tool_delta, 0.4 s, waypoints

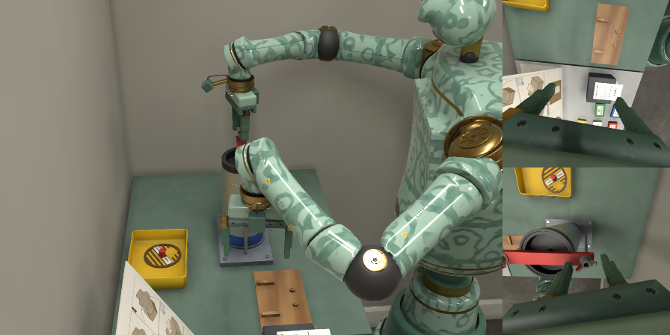R -24 741 1418, 0 100 0, -35 0 94, 53. L 16 774 962, 0 100 0, 100 0 -4, 110. Base. Camera 1043, 0 52 86, 100 -1 0

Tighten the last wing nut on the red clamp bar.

R510485499499500495500 L500500500 B500500500
